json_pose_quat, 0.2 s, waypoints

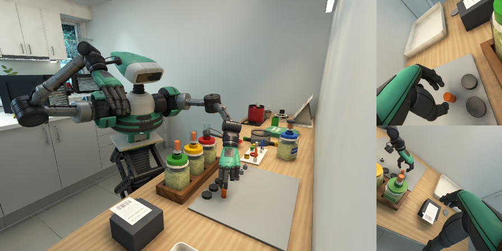R 424 -240 366, 0 -1 -100, 96 27 0, 96, tips 15 -12 123, 21 106 124, 4 106 125, -13 107 122, -28 104 102. L 675 64 76, 1 1 -100, -61 79 0, 34, tips 15 -23 124, 24 -71 126, 7 -71 125, -10 -40 66, -22 -39 60. Base. Camera 1115 -442 491, -77 58 -27, 61 79 -1
{"right": {"position": [0.424, -0.240, 0.366], "rotation": [0.004, 0.605, 0.796, -0.003], "gripper": 0.096, "thumb": [0.015, -0.012, 0.123], "index": [0.021, 0.106, 0.124], "middle": [0.004, 0.106, 0.125], "ring": [-0.013, 0.107, 0.122], "little": [-0.028, 0.104, 0.102]}, "left": {"position": [0.675, 0.064, 0.076], "rotation": [0.004, -0.323, 0.946, 0.002], "gripper": 0.034, "thumb": [0.015, -0.023, 0.124], "index": [0.024, -0.071, 0.126], "middle": [0.007, -0.071, 0.125], "ring": [-0.010, -0.040, 0.066], "little": [-0.022, -0.039, 0.060]}, "base": [0.000, 0.000, 0.000]}

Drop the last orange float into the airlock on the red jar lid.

{"left": {"position": [0.675, 0.064, 0.068], "ring": [-0.010, -0.040, 0.065], "little": [-0.021, -0.039, 0.060]}}
